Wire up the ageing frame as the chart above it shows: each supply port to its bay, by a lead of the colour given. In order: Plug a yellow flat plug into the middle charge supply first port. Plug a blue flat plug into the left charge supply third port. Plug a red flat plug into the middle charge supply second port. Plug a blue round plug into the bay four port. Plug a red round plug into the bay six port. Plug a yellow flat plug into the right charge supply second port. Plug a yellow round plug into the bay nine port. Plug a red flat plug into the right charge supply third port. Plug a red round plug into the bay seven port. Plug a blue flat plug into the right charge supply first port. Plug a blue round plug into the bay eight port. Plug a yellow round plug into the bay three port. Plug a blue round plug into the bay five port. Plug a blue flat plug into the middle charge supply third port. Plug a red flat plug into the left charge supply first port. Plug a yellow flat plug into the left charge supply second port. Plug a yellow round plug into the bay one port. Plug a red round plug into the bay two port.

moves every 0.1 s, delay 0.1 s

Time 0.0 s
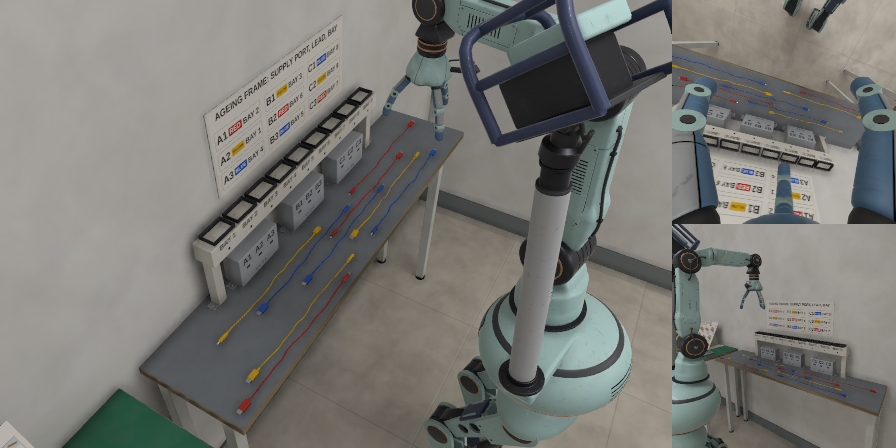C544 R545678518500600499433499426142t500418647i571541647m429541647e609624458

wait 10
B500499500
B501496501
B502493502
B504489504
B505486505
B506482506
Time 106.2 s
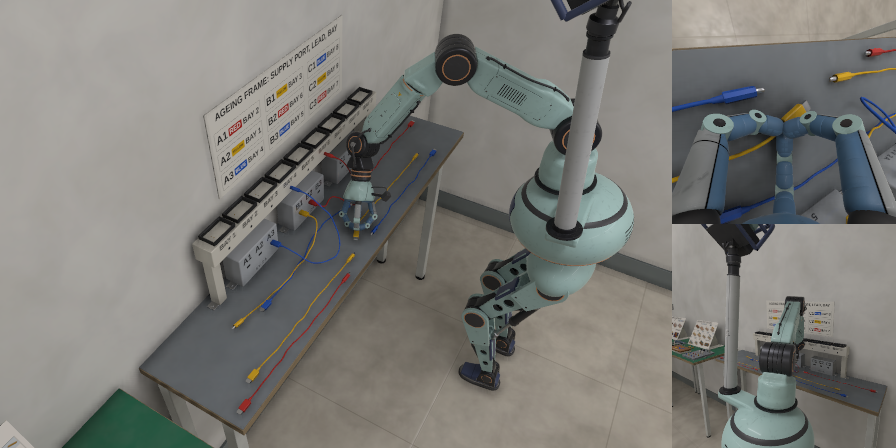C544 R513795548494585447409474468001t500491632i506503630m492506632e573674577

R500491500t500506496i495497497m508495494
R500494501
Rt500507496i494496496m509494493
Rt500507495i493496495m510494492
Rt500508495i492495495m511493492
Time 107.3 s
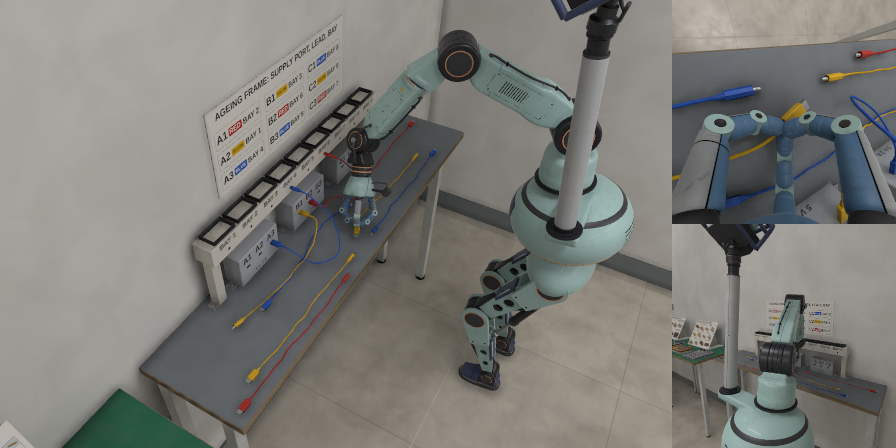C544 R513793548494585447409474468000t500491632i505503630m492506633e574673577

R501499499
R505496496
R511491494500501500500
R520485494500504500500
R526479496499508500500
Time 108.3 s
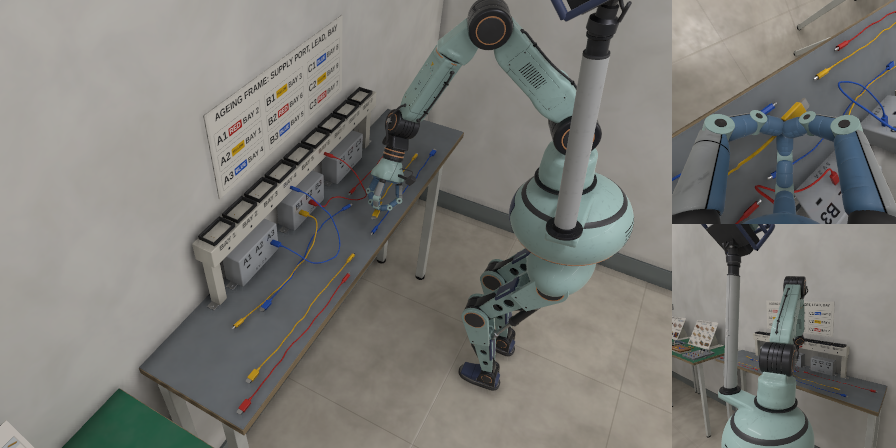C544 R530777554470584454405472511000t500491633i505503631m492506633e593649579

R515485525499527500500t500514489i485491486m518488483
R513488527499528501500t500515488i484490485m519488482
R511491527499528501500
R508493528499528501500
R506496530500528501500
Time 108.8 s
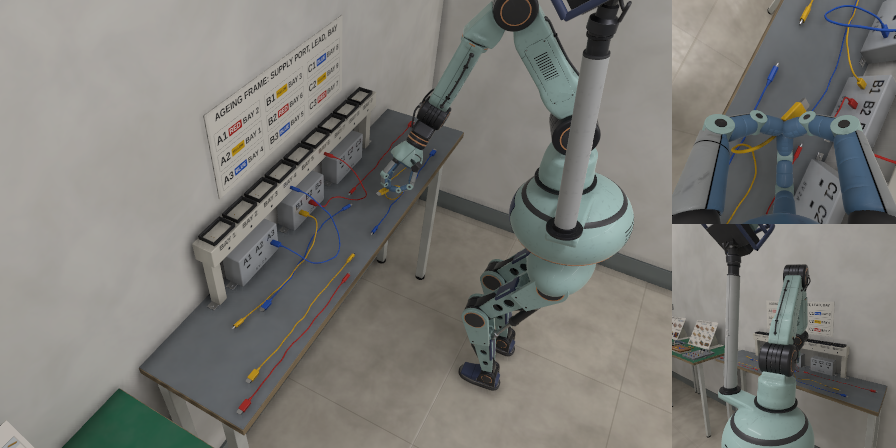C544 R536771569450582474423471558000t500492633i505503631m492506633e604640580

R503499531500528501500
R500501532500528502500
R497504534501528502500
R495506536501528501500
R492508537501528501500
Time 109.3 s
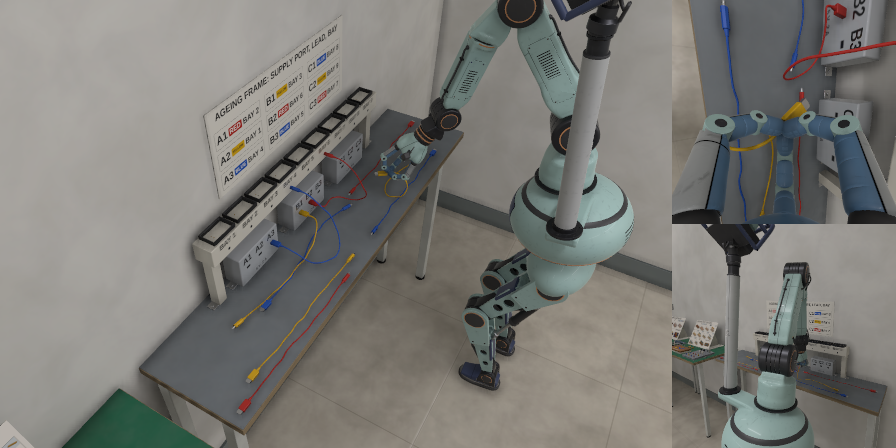C544 R536772589442581504464470588000t500492633i505503631m492506633e605640581

R490510537501528502500
R488513537501527502500
R485515536501524501500
R477520534501518501500
R472522528501511501500
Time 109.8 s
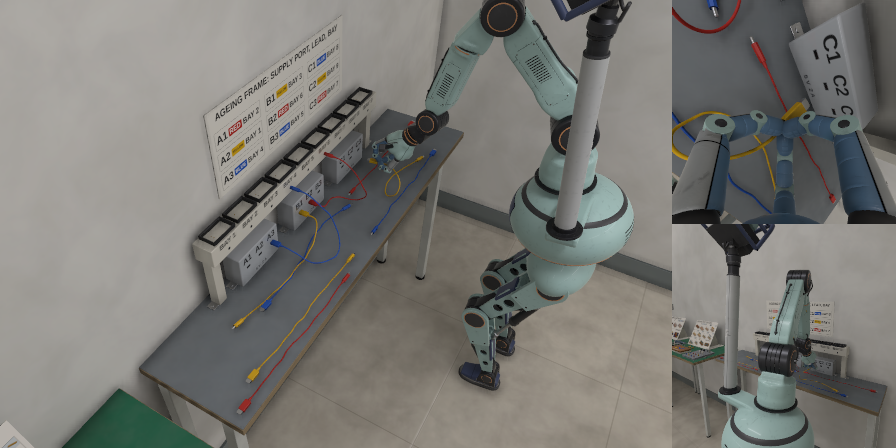C544 R529780609448580530506469595000t500492633i505503631m492506633e594649584

R475518520501506501500
R482512512
R490507505
R496502501t500514490i486491487m517489484
R499500500t500511492i489493490m514491488
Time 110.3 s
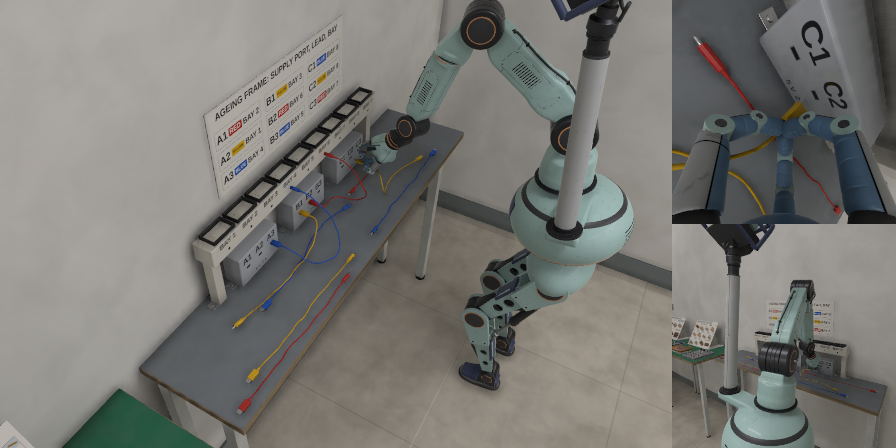C544 R521786615449580533511468594000t500492633i505503631m492506633e588656587

hold
hold
R496499502499502500500
R493499504497503501500
R493499504
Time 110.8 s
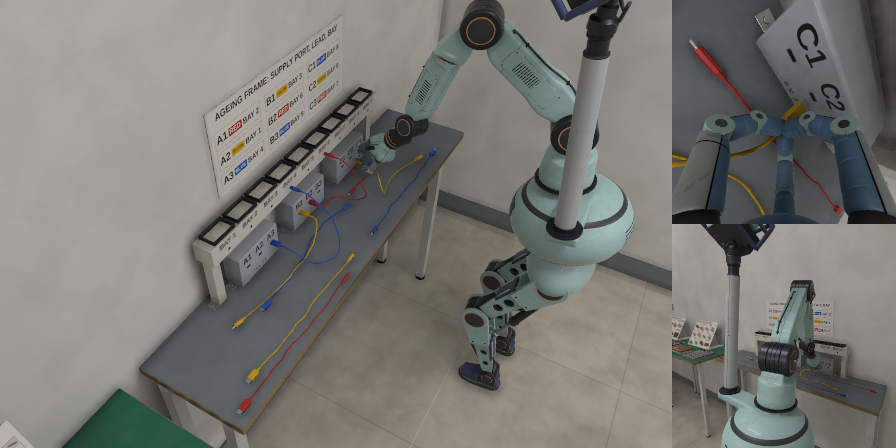C544 R520786616450580533514470594000t500492633i505503631m492506633e587656587

R495499504499501500500
R495500503
R493500504
R492500505
R491499505t500513491i487492489m516490486
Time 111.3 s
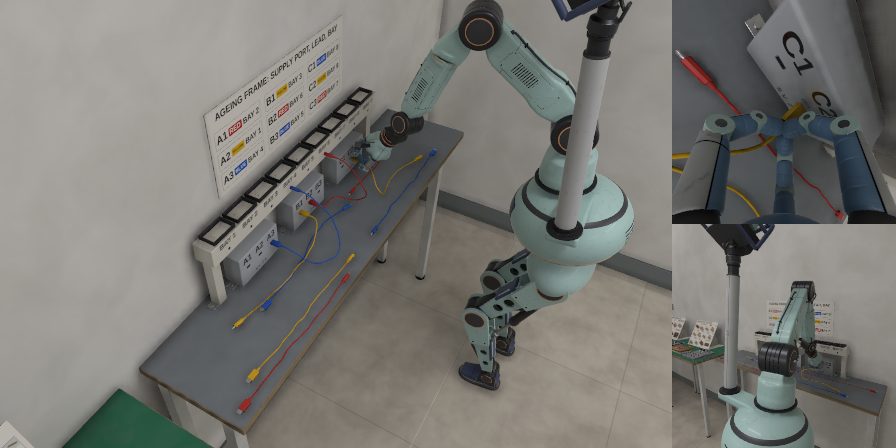C544 R517786618450581532514471595000t500492633i505503631m492506633e587657588

R491500505t500514490i485491487m518489484
Rt500515488i484490485m520488482
R499501501
R502500499
R503500498t500516488m520488481
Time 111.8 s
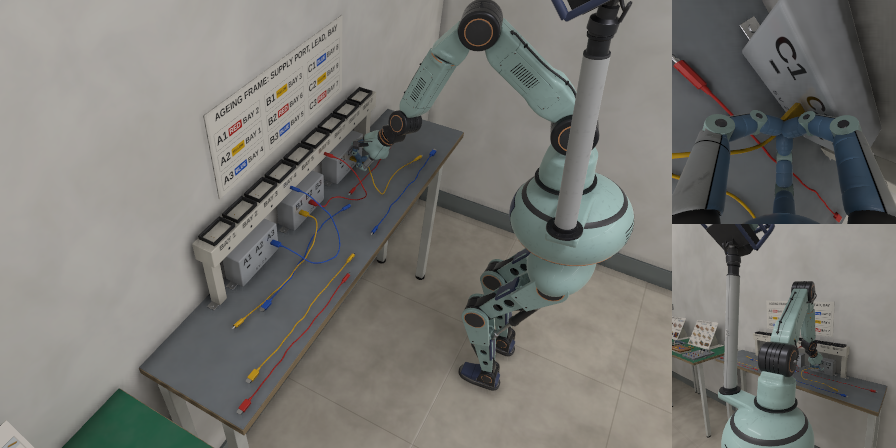C544 R516786618450580532515471595000t500491633i505503631m492505634e587657588

Rt500512491i487492489m516490486
Rt500513490i486492488m516489485
Rt500514489i485491486m518488483
Rt500515488i484490485m519488482
R501501499t500509492i490494490m513491487
Rt500498497i501500497m501498494
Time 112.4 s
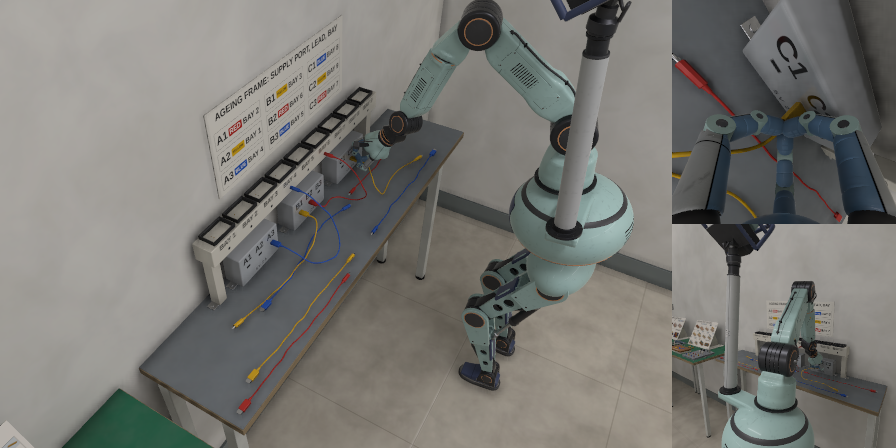C544 R517786618450580532515471595000t500492633i505503632m492506634e587657588

R501500500t500490500i510505500m493503498
Rt500489501i512506502m491504499
Rt500491501i510506503m491504502
Rt500497500i505503502m495502502
hold
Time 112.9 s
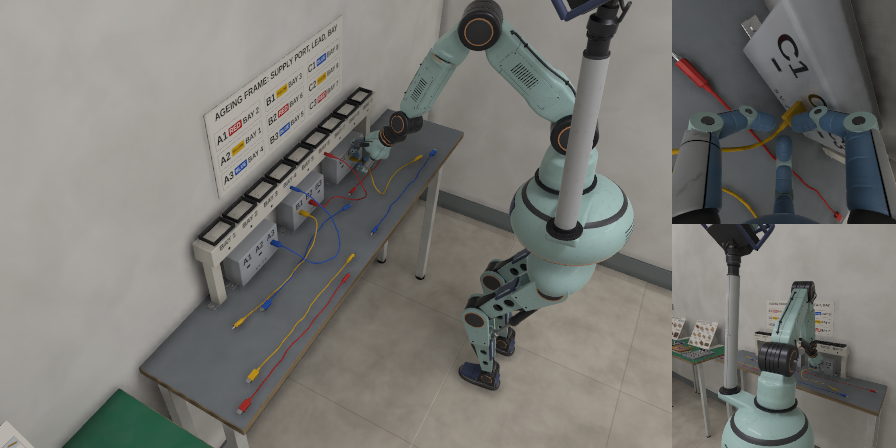C544 R517786618450580532515471595020t500481633i516509632m484509632e587657588

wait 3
R501499499m501500500
R503496498
R507491495
R511485493
R516477491500502500500
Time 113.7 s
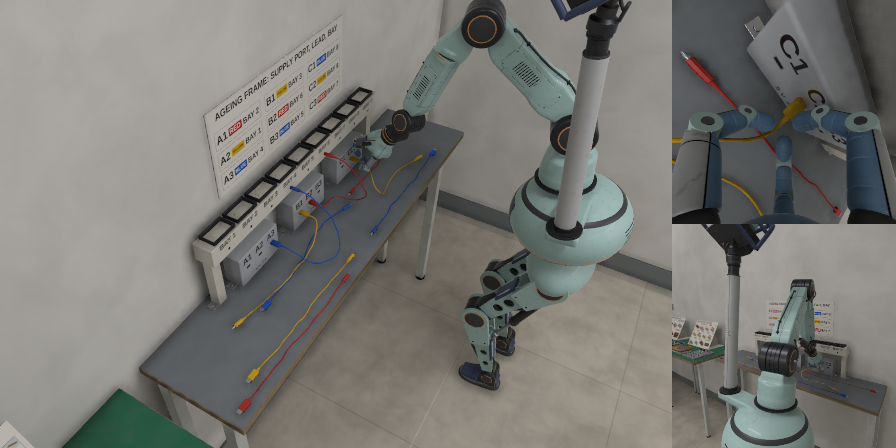C544 R520782616450580532515471595021t500481633i516509633m484509633e590653587

R521472490500505500500
R522478494500511499500
R521488500499518499500
R518499505499524499500
R517505508499528499500
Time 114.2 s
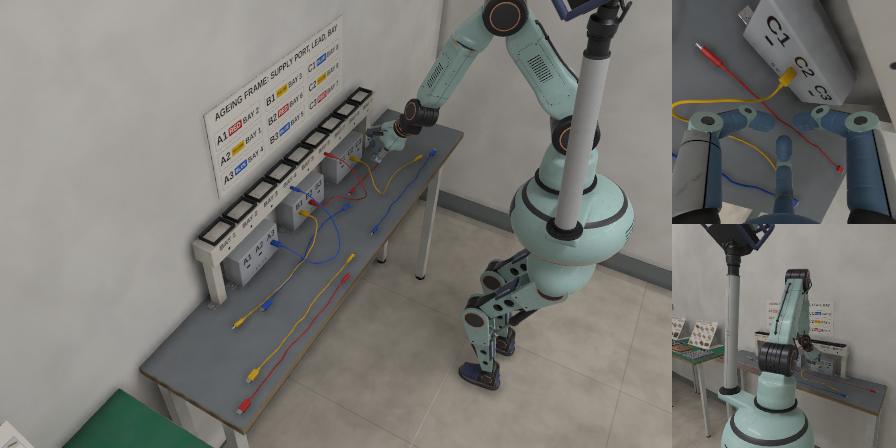C544 R531773615460581543538472588021t500481633i516509633m484509633e598645581

R517508509499530498500
R516507509499529498500
R517507510499530499500
R517507510499529499500
R516506510499529499500
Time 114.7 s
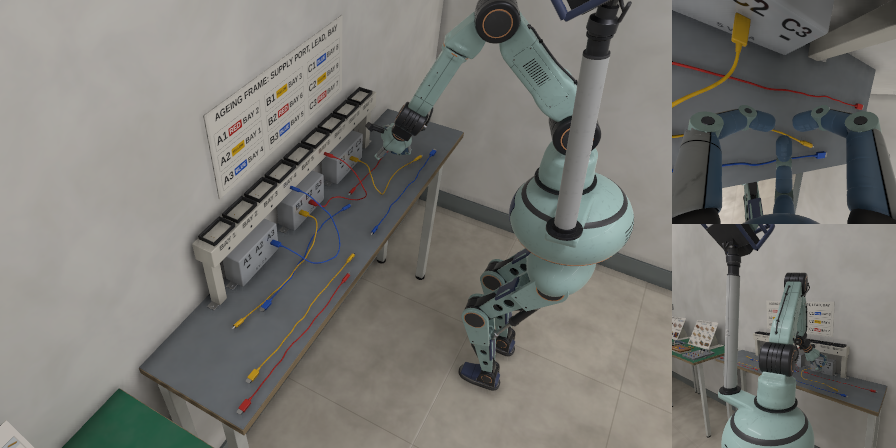C544 R541776620490582556579472555021t500481633i516509633m484509633e592649580

R516506511499530500500
R516507511499529500500
R517507511499529500500
R517506511499529500500
R516506512498528500500
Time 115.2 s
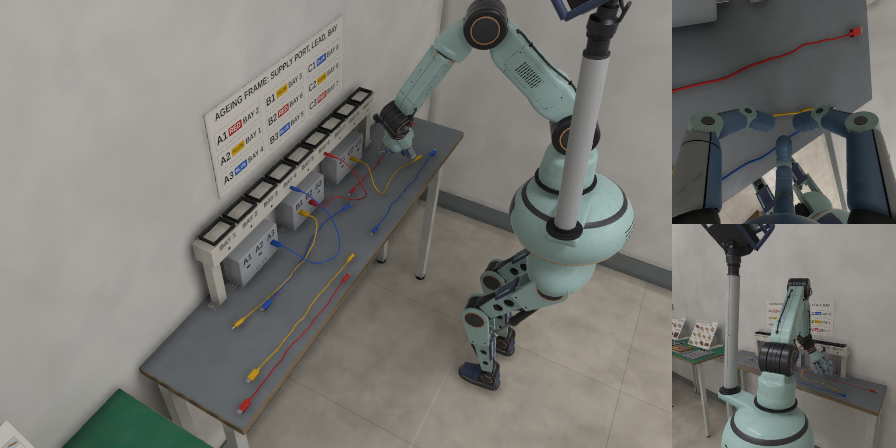C544 R552780626521584551596473505021t500481633i516509633m484509633e588655584

R516507512498528500500
R516508511499526500500
R515513511500519500500
R513516511500512501500
R510515508
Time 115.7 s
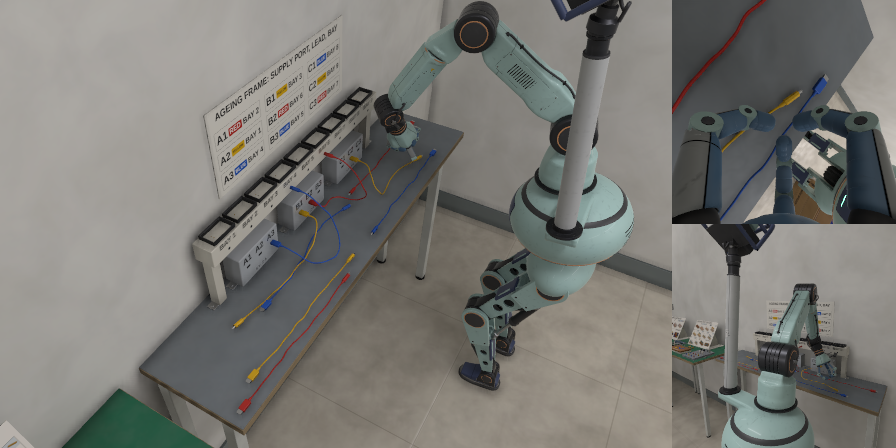C544 R561786631538585537591474467021t500481633i516509633m484509633e585661592

R506511506500502500500
R503506502
hold
hold
hold
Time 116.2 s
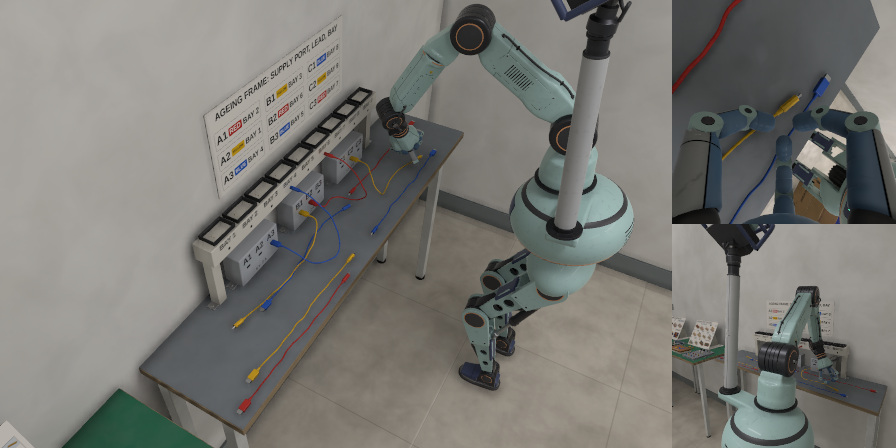C544 R562789632539585536590474465021t500481633i516509633m484509633e584663593

R506508505
R512516509500501500500
R511518508
R506517504
R502513501
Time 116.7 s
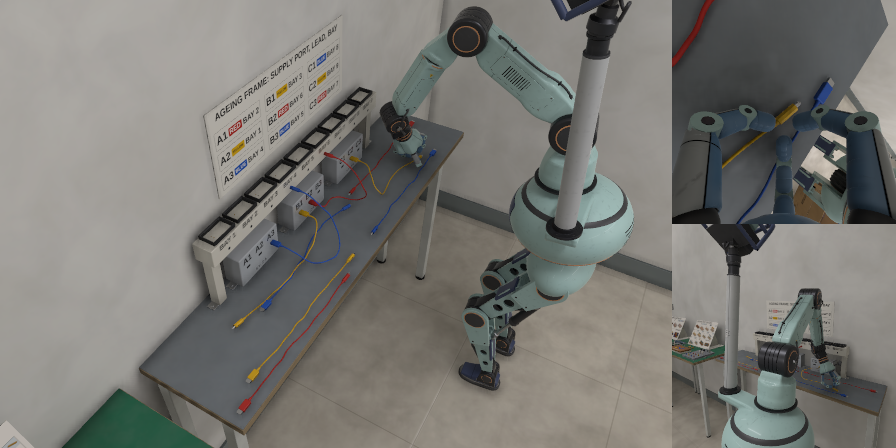C544 R567796635539585536590473464021t500481633i516509633m484509633e582667597

R500508500t500505500i495498500m505497500
R500504500
R500504500t500505500i495497500m504497500
R500504501t500504500i495497500m504496500
R501505501t500504500i500499500m504496500
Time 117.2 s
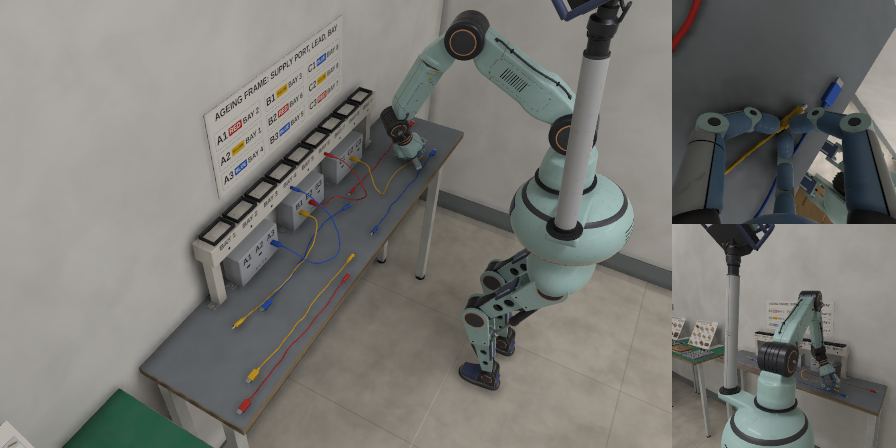C544 R566798635539585536590474464011t500487633i513507633m490507633e582668597

R501504501t500504500m504496500
Rt500499500m504496500
R501500500t500500499i499499500m501498499
R501497500t500504498i495497497m505496496
R500493501
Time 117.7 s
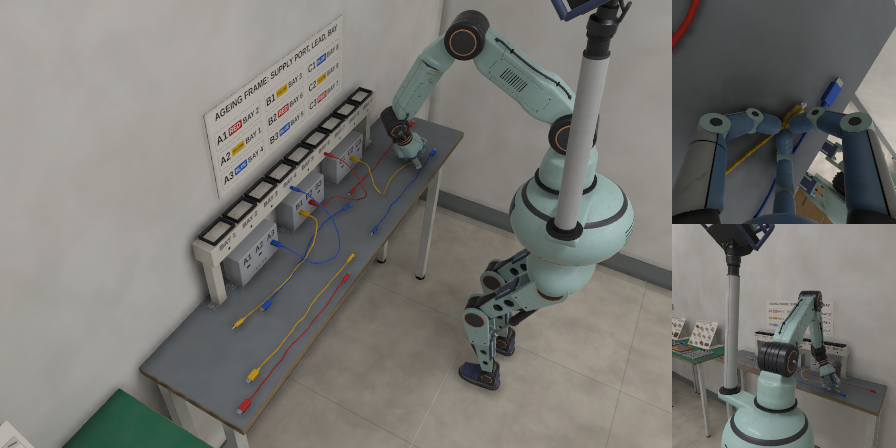C544 R567798635539585536590474464006t500488632i512506632m493505633e582668597

R500490501i495498497
R500488500t500505497i496498498m505495495
R500488499i496498498m506494494
R500493500t500506496m507494493
R501498500i496498498m508493493
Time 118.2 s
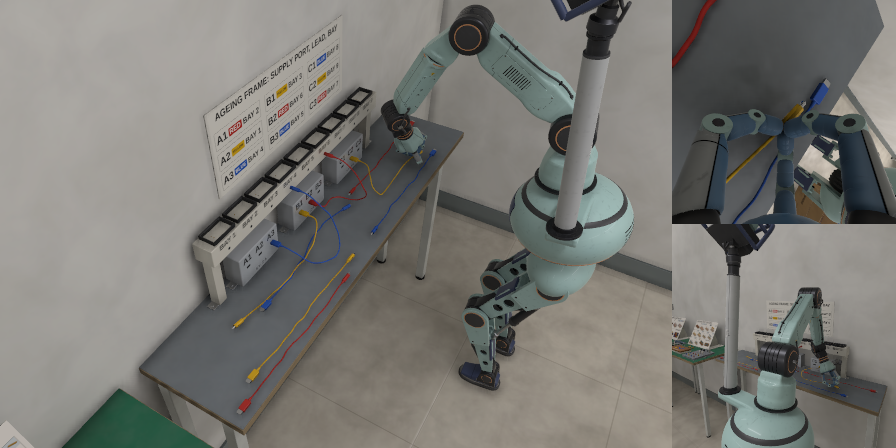C544 R567793635539585536590474464002t500490632i507504629m493506633e584664596

hold
Rt500507496i495497497m510492492
R499499500
R499496500t500508495i494497496m511491490
R500492500t500509495i493497496m512491490
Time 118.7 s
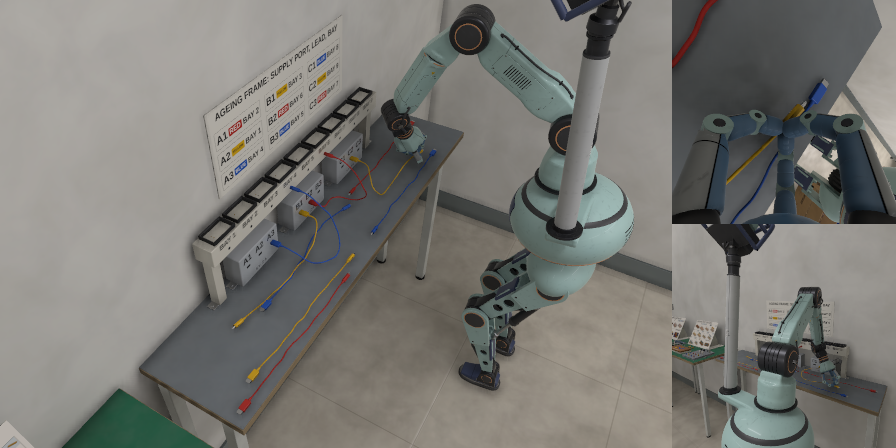C544 R567792635539585536590474464001t500491632i507503629m494506634e584664596

R499485500500497499500t500508495i494497496m511491490
R496481500499492498500t500509494i492496495m513490489
R492481499499484497500t500511493i491495493m515489487
R489482499500477496500t500511492m515488486
R487484499500474496500i490495492
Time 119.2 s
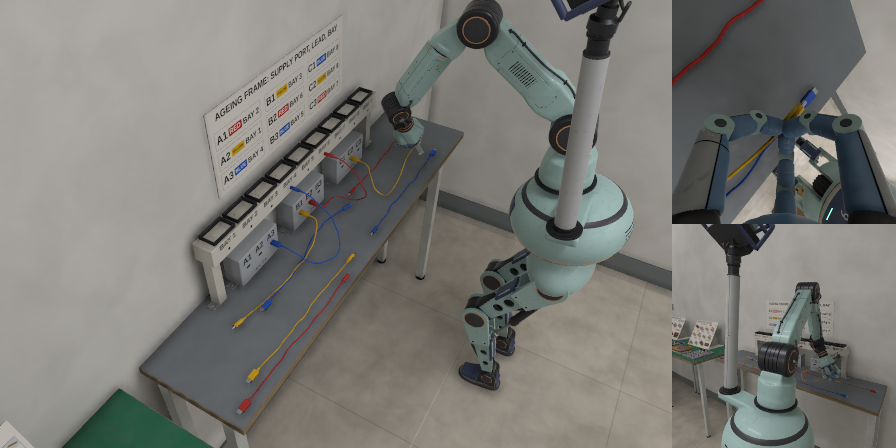C544 R563783636534584543594469486000t500492633i506503630m494507634e588657592

R487484499500473495500m515488486
R487484499500473495500t500512492m516487485
R487484500501473496500t500511492m515488486
R487484500501473496500t500512491i488494491m517487484
R487484499501473495500t500514489i486493488m519486481
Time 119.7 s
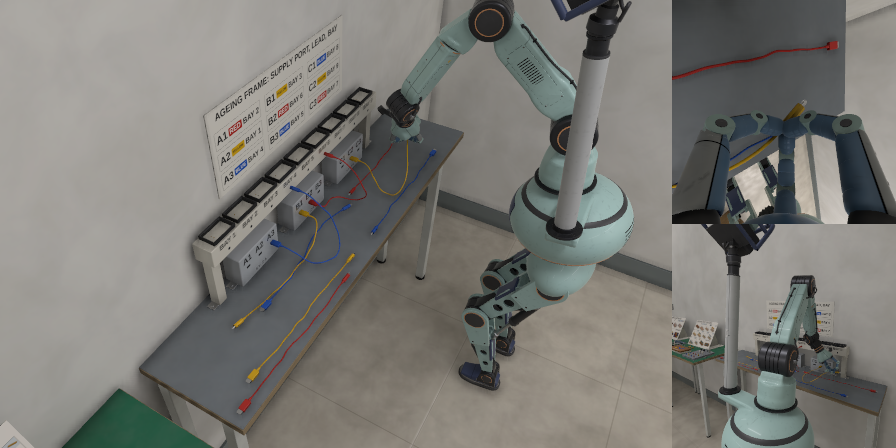C544 R555774636514581556586462534000t500492633i506503630m494507634e594650587

R488485499502472495500t500515488i485492487m520485479
R488485500502473496500
R487484500503473497500
R488484500503473497500
R488485500503473496500
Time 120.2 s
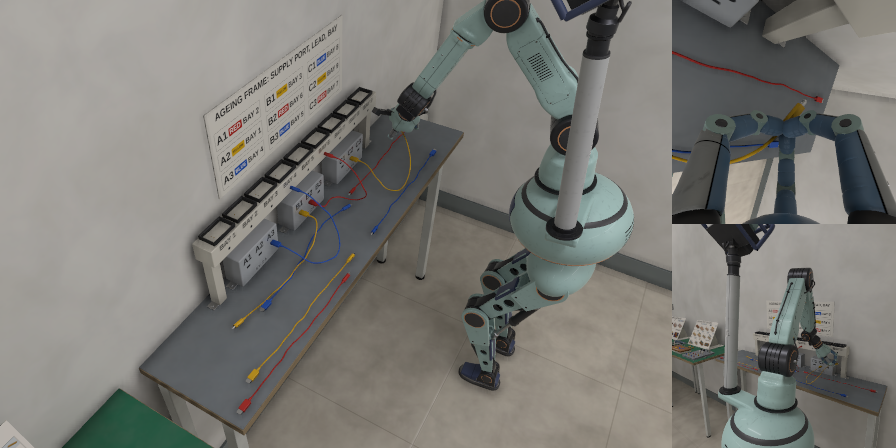C544 R547765636489579561555454570000t500492633i506503630m494507634e602643585

R488484501503473496500
R487484501504473497500
R487486502503476498500
R485490505502482499500t500512491i489494491m516487484
R483493508502488500500t500511492i490495492m515487485
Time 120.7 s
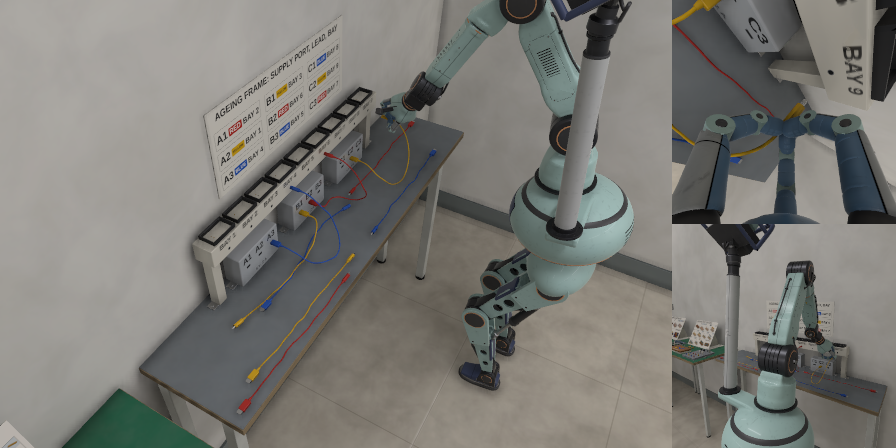C544 R539757637467577555516447583000t500492633i506503630m494507634e609638585

R485497507
R490499505500499500500
R495499503
hold
hold
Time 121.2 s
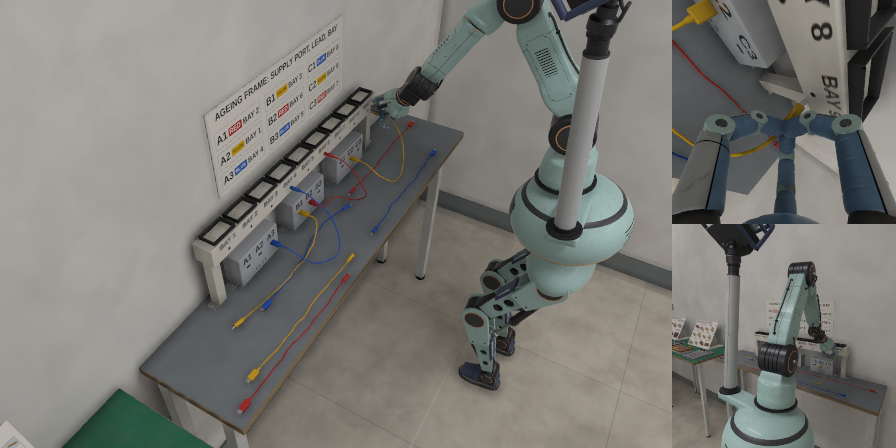C544 R535756640464576554512447584000t500492633i506503630m494507634e607639586

hold
hold
R497500501501500502500
R495499502502500503500
R495499502
R495499502
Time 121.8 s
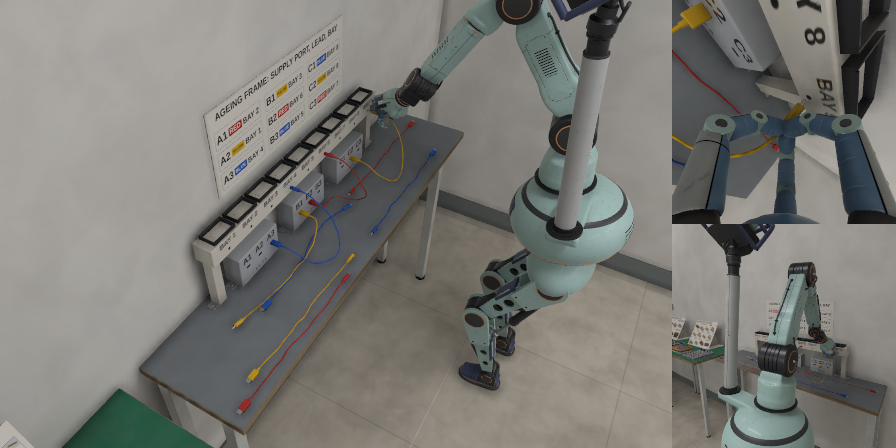C544 R533756640462574555513445583000t500492633i506503630m494507634e607640587

R494500503
R493500504
R493500504
R492499505t500513491i488494490m517487483
R491500505t500514489i486493488m519486481
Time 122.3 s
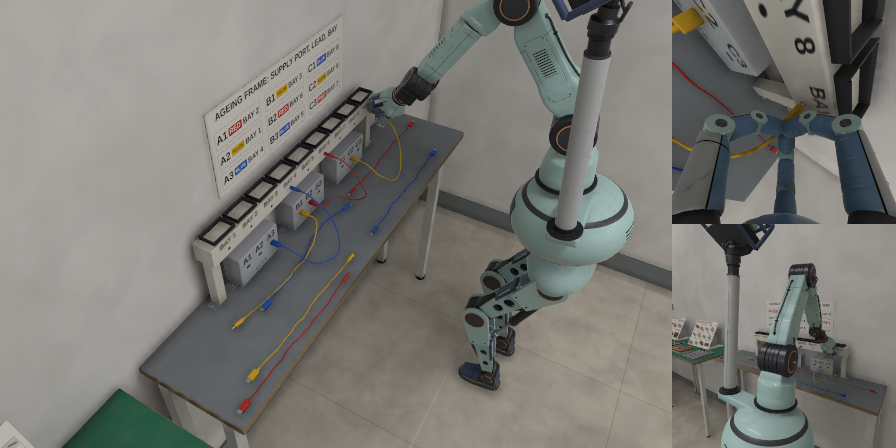C544 R531756642462574555513446583000t500492633i506503630m494507634e605641587

Rt500515488i485492486m521485479
R498501501
R502500498
R503500498
hold
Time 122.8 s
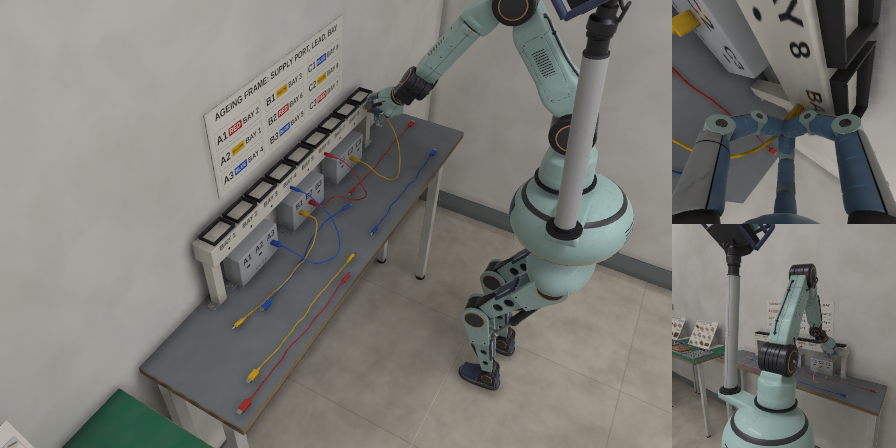C544 R530756642462574555514445583000t500492633i506503630m495507635e605641587

R502500498
hold
Rt500515488
Rt500509492i490495491m514489485
R501499499t500498497i501501498m500496493
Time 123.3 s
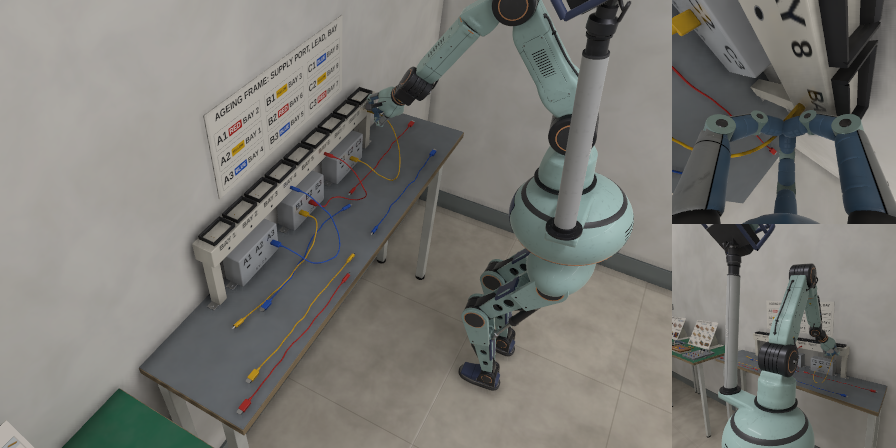C544 R530756642462574555514445583000t500492633i506503631m495507635e605641587

Rt500490501i509506502m491502498
Rt500489501i509506502m489503498
Rt500490501m488504500
Rt500496500m494502501
Ri502501501
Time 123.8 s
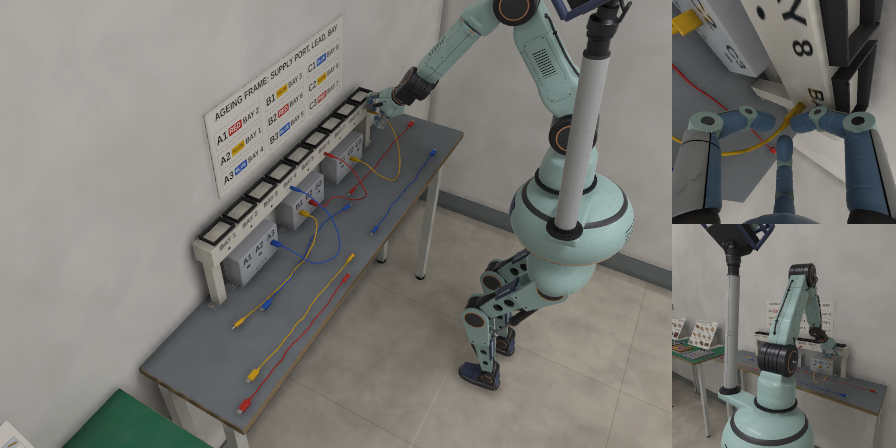C544 R531756642462574555513445583020t500481633i515508632m484510632e605641587

Rt500501500m501500501
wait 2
R501499499
R502496497
R503489496
R504481495
R506472494500502500500
